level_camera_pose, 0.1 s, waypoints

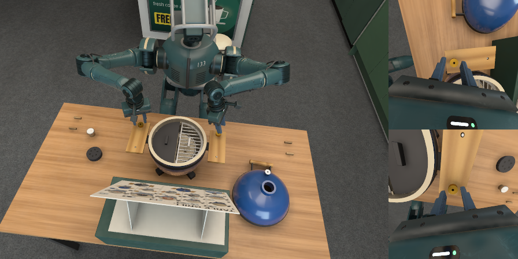R -193 890 631, 0 100 0, -96 0 -30, 35. L 165 869 599, 27 96 -12, -40 0 -92, 35. Base. Camera 1879, 5 83 56, 100 -5 0
R452722408500600500404500470035 L541717400527596488460500408035 B500500500

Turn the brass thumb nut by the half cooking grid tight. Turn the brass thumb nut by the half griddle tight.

R452722408500600499404500472035 L541718400526596496489499401035 B500501500
